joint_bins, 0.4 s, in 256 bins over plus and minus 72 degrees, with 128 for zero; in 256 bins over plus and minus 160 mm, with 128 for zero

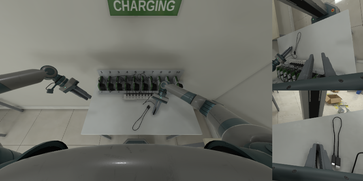R joints 38 30 -65 75 90 -94 63, 419 -162 19, -63 32 -71, 46 89 -1, 11. L joints 76 73 -101 105 117 -62 15, 457 353 219, -15 -55 -82, 0 83 -55, 28. Torso joints 912. Base. Head 0 56. Camera 126 2 805, 56 0 -83, 0 -100 0

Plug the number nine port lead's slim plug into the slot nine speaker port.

131 137 132 147 134 128 120 0 128 128 128 128 128 128 128 56 129 128 128 128 128 128
